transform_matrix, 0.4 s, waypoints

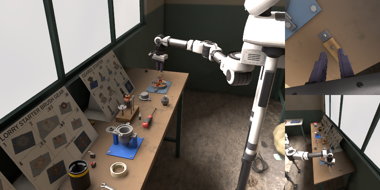R 802 -356 56, 0 0 -100, 96 -29 0, 22. Base. Camera 187 1330 793, 36 -81 -47, -92 -40 -3
matrix: 0.293 0.956 0.002 0.802 0.956 -0.293 -0.002 -0.356 -0.002 0.002 -1.000 0.056; gripper: 0.022
base: 0.000 0.000 0.000

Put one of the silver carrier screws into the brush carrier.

matrix: 0.298 0.955 0.001 0.802 0.955 -0.298 -0.005 -0.355 -0.005 0.003 -1.000 0.024
